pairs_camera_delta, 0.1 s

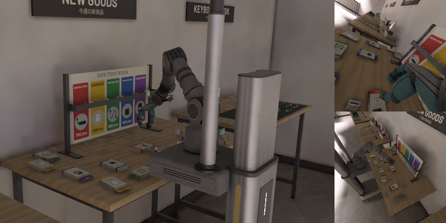R -100 61 1882, -3 100 1, -95 -3 -32, 29, tips 12 18 105, 18 60 106, 4 60 106. Base. Camera 622, 3 -97 -22

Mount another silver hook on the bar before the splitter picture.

position x=+28 y=+46 z=-11 rotation rx=-2.0 ry=-14.7 rz=-3.1 grip=+1 thumb thumb_x=+0 thumb_y=+0 thumb_z=+0 index index_x=+0 index_y=+0 index_z=+0 middle middle_x=+0 middle_y=+0 middle_z=+0 | base forward=+0 left=+0 turn_left=+0.0
